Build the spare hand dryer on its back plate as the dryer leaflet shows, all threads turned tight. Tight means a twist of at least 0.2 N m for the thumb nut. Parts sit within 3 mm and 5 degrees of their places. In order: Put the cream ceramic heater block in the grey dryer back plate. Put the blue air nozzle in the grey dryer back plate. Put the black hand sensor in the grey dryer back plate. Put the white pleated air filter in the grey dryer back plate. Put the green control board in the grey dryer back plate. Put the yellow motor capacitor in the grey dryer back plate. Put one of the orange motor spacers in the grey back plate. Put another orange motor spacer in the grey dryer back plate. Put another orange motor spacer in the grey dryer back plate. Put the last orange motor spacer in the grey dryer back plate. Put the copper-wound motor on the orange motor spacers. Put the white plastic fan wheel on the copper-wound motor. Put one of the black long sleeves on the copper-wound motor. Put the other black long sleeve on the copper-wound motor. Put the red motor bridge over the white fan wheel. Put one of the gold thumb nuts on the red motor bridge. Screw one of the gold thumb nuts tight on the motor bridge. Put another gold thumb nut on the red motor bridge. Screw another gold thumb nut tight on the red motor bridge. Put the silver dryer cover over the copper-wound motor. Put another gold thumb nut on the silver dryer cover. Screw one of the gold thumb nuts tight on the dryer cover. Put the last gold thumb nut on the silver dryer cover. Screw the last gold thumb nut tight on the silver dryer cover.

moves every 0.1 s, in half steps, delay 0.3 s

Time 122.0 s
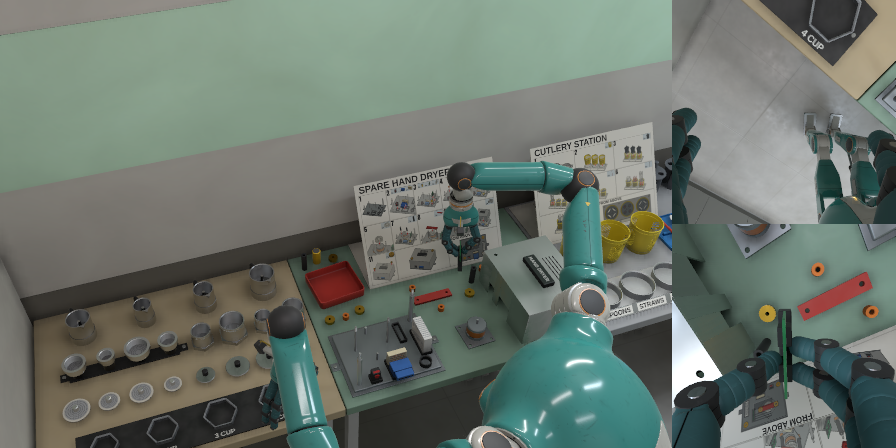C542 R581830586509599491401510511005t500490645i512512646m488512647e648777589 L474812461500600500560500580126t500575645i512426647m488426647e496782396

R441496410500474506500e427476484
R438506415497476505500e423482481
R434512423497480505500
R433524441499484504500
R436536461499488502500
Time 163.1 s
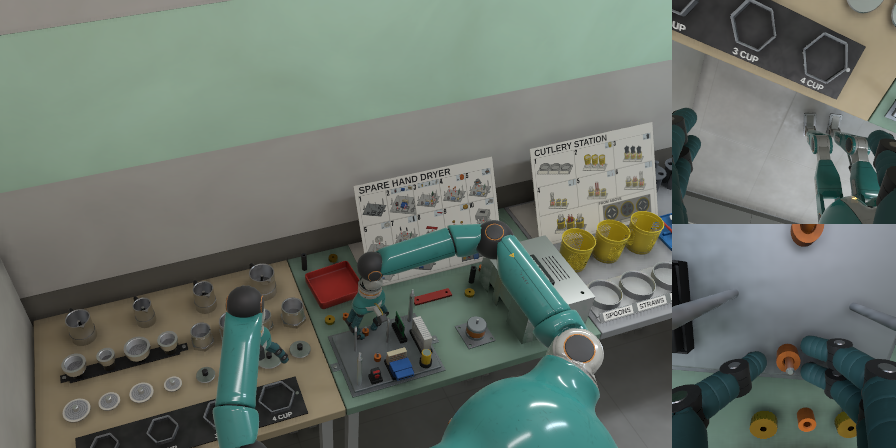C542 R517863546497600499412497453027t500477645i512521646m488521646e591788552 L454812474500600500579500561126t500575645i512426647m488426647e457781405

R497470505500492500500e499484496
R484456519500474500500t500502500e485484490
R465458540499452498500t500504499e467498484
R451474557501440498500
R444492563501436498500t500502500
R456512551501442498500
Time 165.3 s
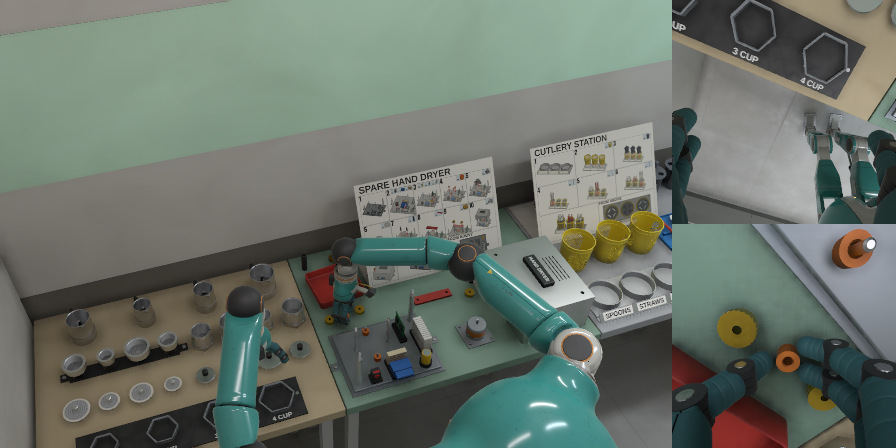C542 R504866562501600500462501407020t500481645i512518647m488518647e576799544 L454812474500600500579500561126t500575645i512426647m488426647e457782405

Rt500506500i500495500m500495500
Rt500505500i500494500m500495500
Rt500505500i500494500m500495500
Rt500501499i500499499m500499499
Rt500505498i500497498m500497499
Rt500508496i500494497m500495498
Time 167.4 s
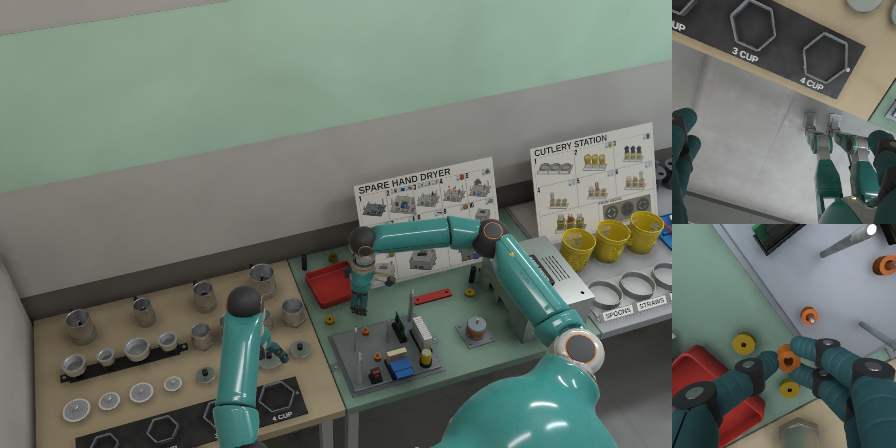C542 R516846552499600502478501402006t500488645i512513647m488511646e588784549 L454812474500600500579500561126t500575645i512426647m488426647e457781405

R545472461499486498500
R523490479499492498500
R507498494
hold
hold
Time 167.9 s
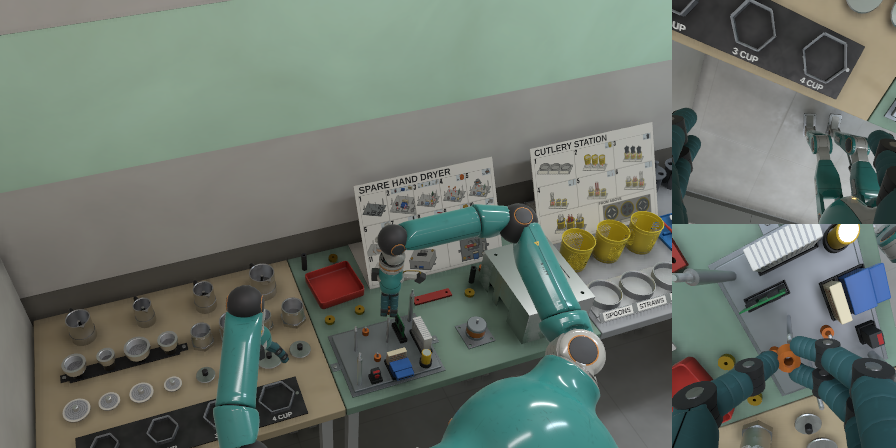C542 R530833539500600501495501400006t500488645i512513647m488511646e603775551 L454812474500600500579500561126t500575645i512426647m488426647e457781404

hold
R500504500498500501500
R498510501496500499500
R498512501496500499500
R498512501496500501500
R498512501496500501500
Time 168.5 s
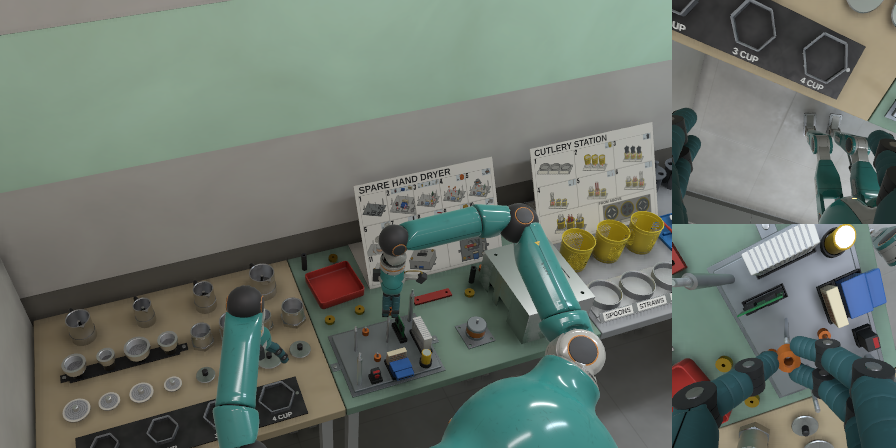C542 R530834539500600500495500400006t500488645i512513647m488511646e604775552 L454812474500600500579500561126t500575645i512426647m488426647e457781405

R500512500
R500512500
R500512500
R500510500
R500510500
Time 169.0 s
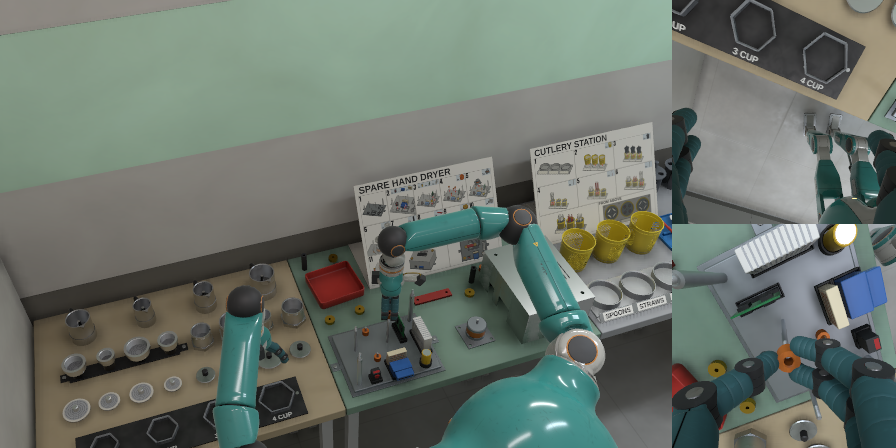C542 R530837539500600497495497400006t500488645i512513647m488511646e603777553 L454812474500600500579500561126t500575645i512426647m488426647e457781405

R500510500
hold
R500502500
hold
hold
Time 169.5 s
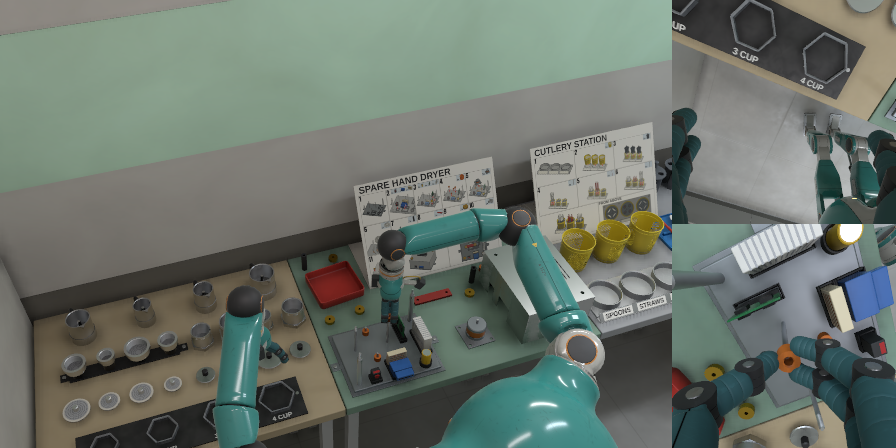C542 R530840539500600497495497400006t500488645i512513647m488511646e603779553 L454812474500600500579500561126t500575645i512426647m488426647e457781405

R499520502
R499542502
R501554502e500518506
R500554500498500501500e497516505
R498554501
R498554501
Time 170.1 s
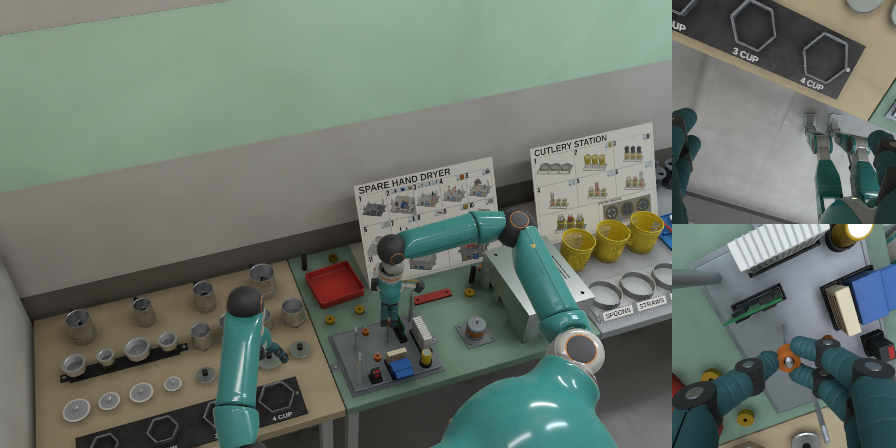C542 R530845539500600497495497400006t500488645i512513647m488511646e603781554 L454812474500600500579500561126t500575645i512426647m488426647e457781404

R500546500
R500534500
R500524500
R500516500
R500508500
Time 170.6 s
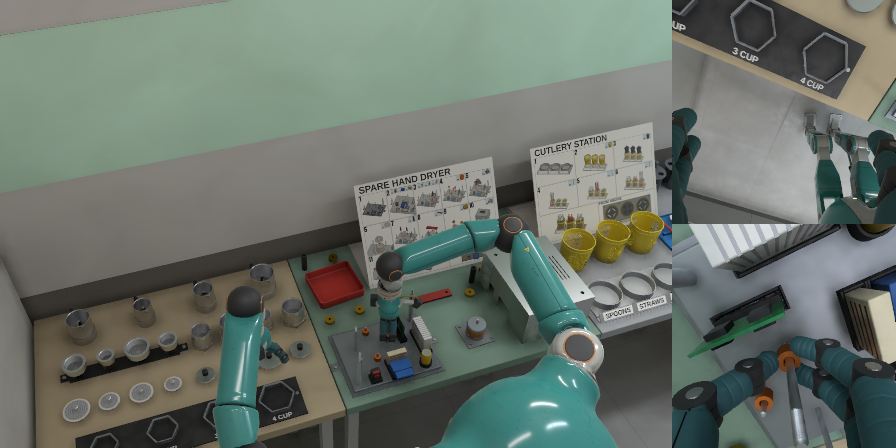C542 R530859539500600496495496400006t500488645i512513647m488511646e602787556 L454812474500600500579500561126t500575645i512426647m488426647e457781404

hold
hold
hold
Rt500504498i500495498m500498499
Rt500501500i500499500m500499500
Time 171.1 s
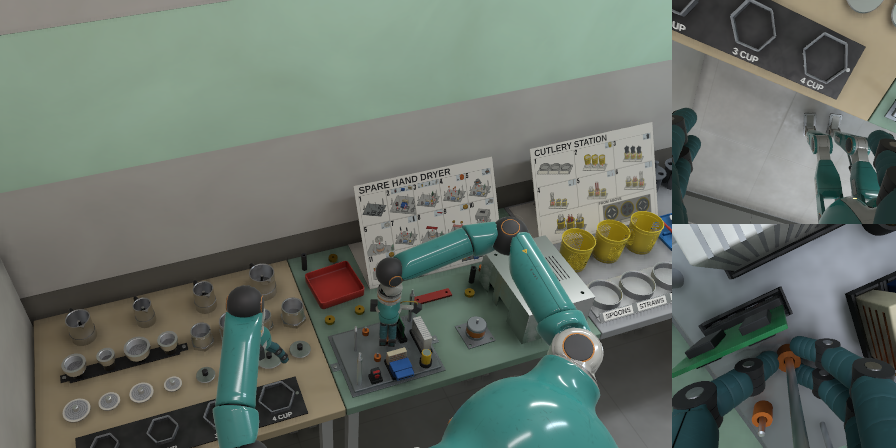C542 R530863539500600496496496400006t500488645i512513647m488511646e601789556 L454812474500600500579500561126t500575645i512426647m488426647e457781404

Rt500499500i500502500m500501500
Rt500497500i500503500m500503500
Rt500496500i500504500m500504500
Rt500492500i500507500m500508500
Ri500505500
hold
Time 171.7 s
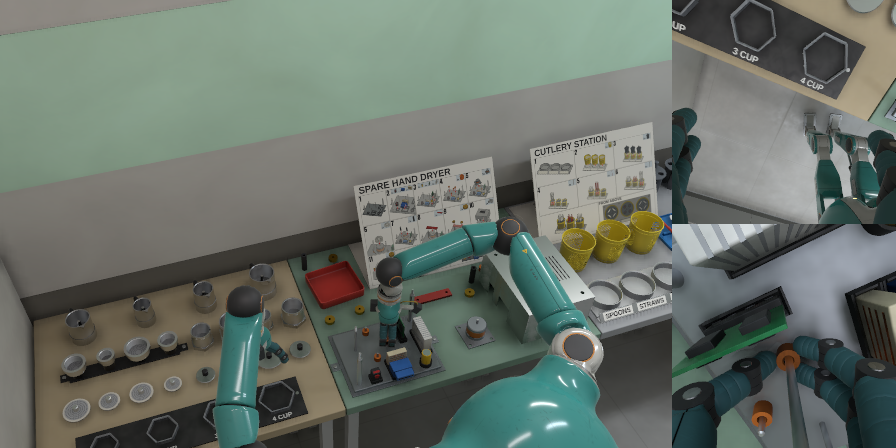C542 R530863539500600496496496400011t500486645i512515647m488513646e601789556 L454812474500600500579500561126t500575645i512426647m488426647e457781404

Rt500497500
hold
Rt500499500
hold
R500486500500506500500t500501500
R500462500500516500500
R500438500500538500500e508460490
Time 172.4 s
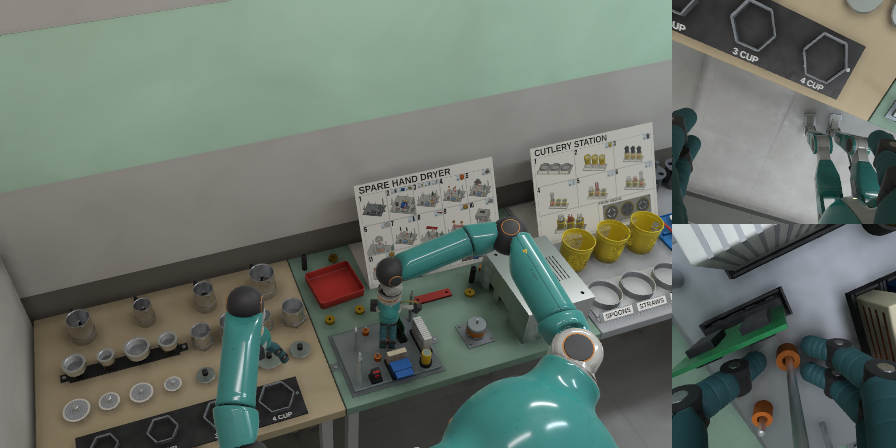C542 R530863539500600496496496400026t500478645i512521647m488520647e601789556 L454812474500600500579500561126t500575645i512426647m488426647e457781404

R500424500502566499500
R500418500501584498500
R501416498499590498500e507450481
R505416503500590500500e515446479
R511418510499590498500e518450481
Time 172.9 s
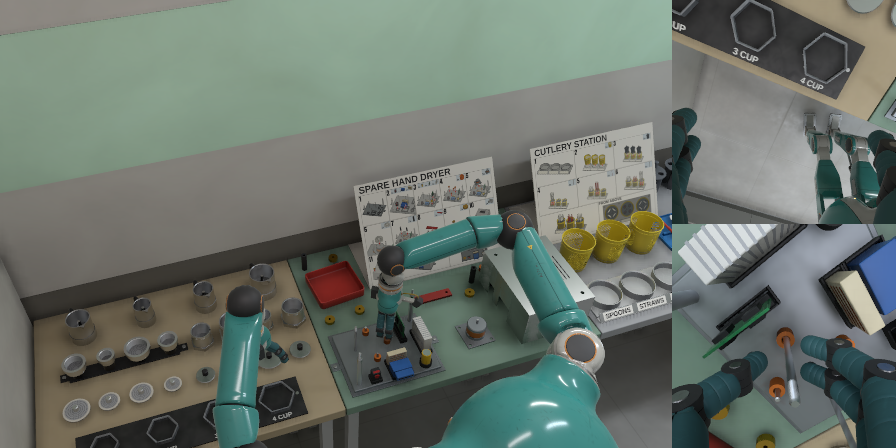C542 R530851539499600497467497406025t500479645i512521647m488520647e603781554 L454812474500600500579500561126t500575645i512426647m488426647e457781404

R523428523499590498500e529458486
R539450539499592498500e542472495
R553474550499592498500e554482500
R559492557501590498500e559488503
R561506558499590498500e557498505
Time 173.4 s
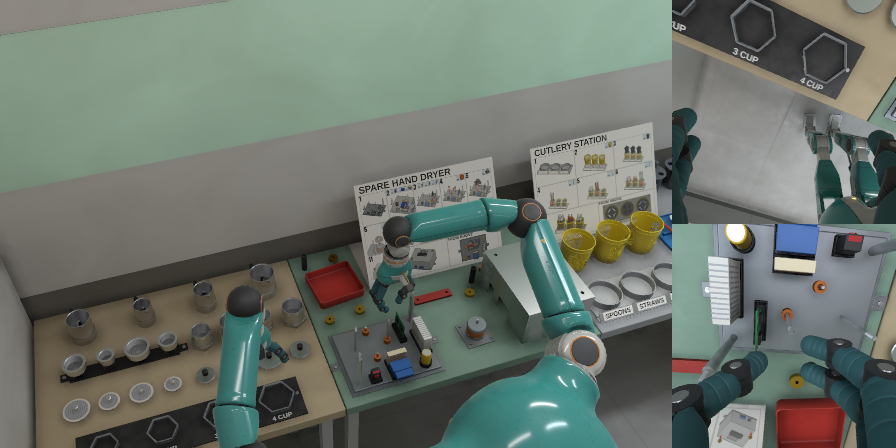C542 R532828542498600498407497464025t500479645i512521647m488520647e608768550 L454812474500600501579500561126t500575645i512426647m488426647e457781404

R559508559500590500500e557500503
R559508559499590498500e552502503
R559506559499590498500e546504502
R560508561499592498500e548504500
R562510560499592498500e545506498
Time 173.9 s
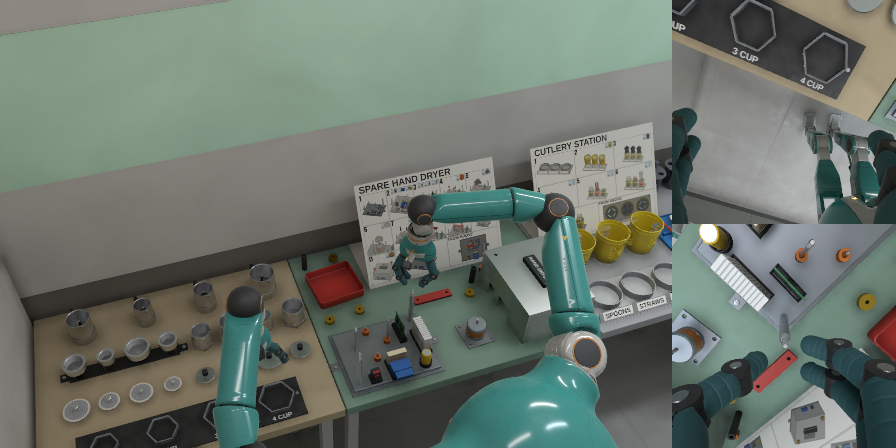C542 R548826557498600500413499549025t500479645i512521647m488520647e624766550 L454812474500600500579500561126t500575645i512426647m488426647e457781405

R559508559502590499500e543504497
R559508559502590499500
R559508559500590500500
R561512558498590499500
R561510558498590501500e528506497
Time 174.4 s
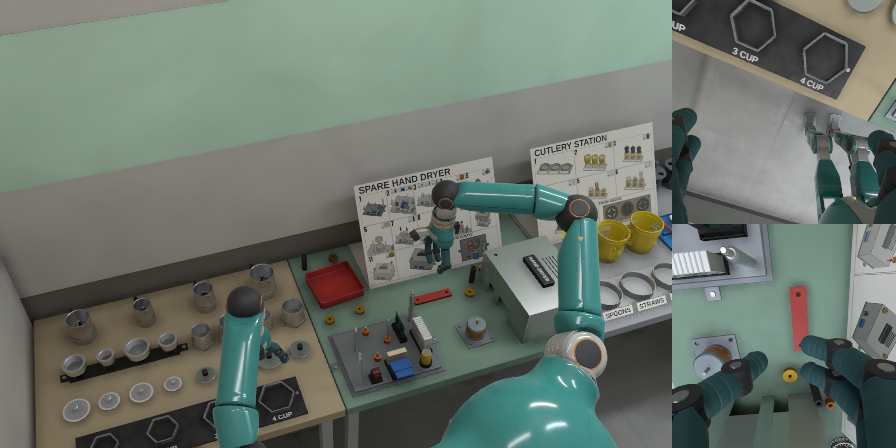C542 R565828573500600500481499598025t500479645i512521647m488520647e637767550 L454812474500600500579500561126t500575645i512426647m488426647e457781405

R561510558500590500500e529512499
R561510558500590500500e528522503
R561512556500590500500
R561520556500576500500
R563532556500548500500
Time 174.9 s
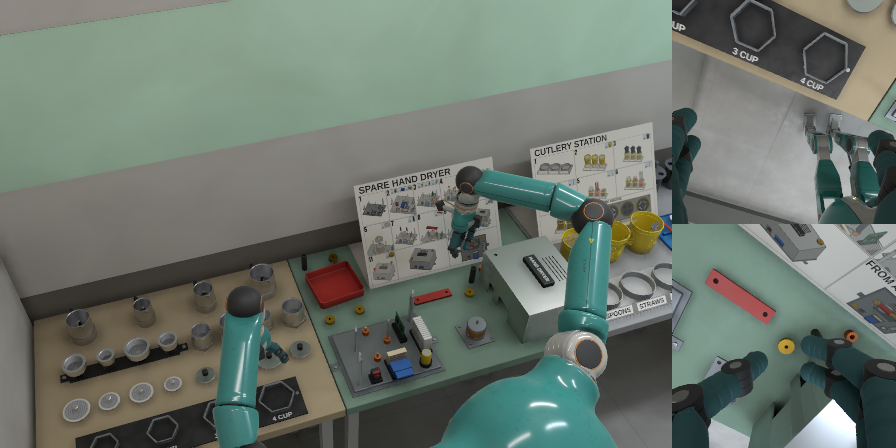C542 R582831589500600500563500578025t500479645i512521647m488520647e646770550 L454812474500600500579500561126t500575645i512426647m488426647e457781405

R556552547500524500500
R536572528502508499500
R519576509e509516504
R511568501
R506556498500500500500
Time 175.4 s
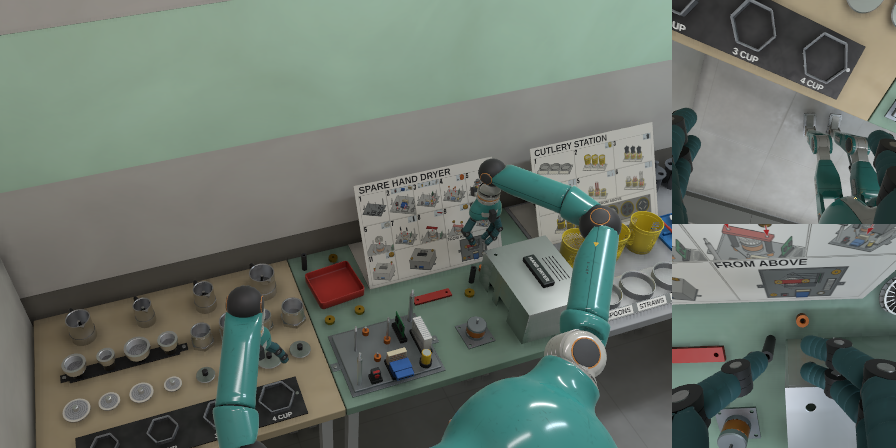C542 R599839604499600499595501531025t500479645i512521647m488520647e652777551 L454812474500600500579500561126t500575645i512426647m488426647e457782405

R505550497
R503534497
R502516499
hold
hold
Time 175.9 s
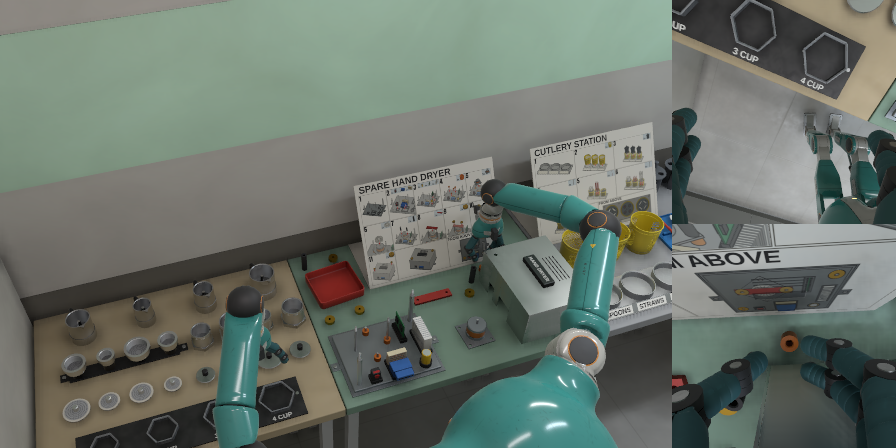C542 R603857605500600500595500531025t500479645i512521647m488520647e653781552 L454812474500600500579500561126t500575645i512426647m488426647e457781405

R499518498i500499500
R499534498501500498500t500503499i500496499m500497499
R502534499t500502500i500498500m500498500
R501524502t500503499i500497499m500498499
R500514500t500499500i500499500m500501500
